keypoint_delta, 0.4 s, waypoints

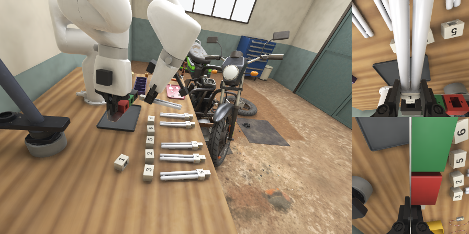R -157 284 426, -3 99 -17, 98 0 -17, 1. L -45 282 535, -33 94 8, -22 1 -98, 31. Camera 442, 9 56 82, 99 -16 0

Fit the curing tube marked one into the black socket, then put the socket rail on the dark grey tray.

R500500500504500499495499500 L495499502508499527492500467
